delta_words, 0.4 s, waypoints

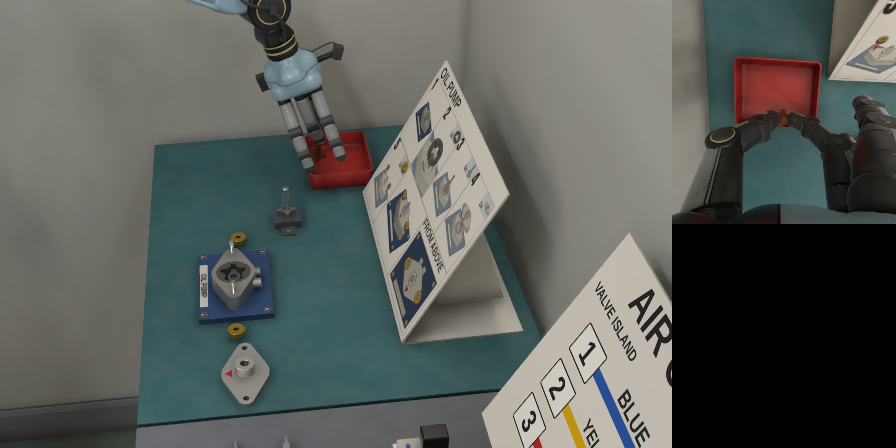R -62 998 1686, 31 95 3, 11 -1 -99, 7, tips 0 -17 175, 30 98 176, 0 13 178, -30 95 176. Camera 1091, -2 58 81, 100 3 0

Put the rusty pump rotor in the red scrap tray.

R right 6 down 23 away 2 tipleft 1 close 7t500507497i500500500m500487495r500500500
